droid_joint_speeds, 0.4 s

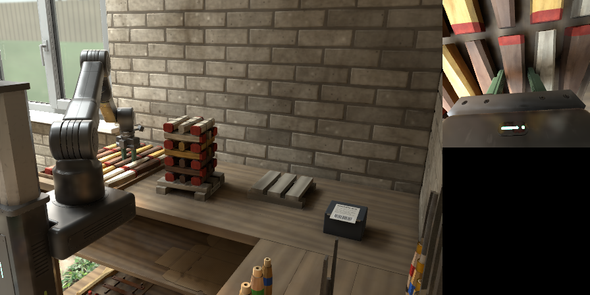R joints -35 70 57 0 53 36, 630 316 30, 0 0 -100, -1 -100 0, 47. Torso joints 517. Base. Camera -689 -893 625, 84 45 -29, 48 -88 1

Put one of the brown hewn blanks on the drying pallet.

[0.00, 0.00, 0.00, 0.00, 0.00, 0.00, 0.76, 0.000, 0.000, 0.000, 0.000]
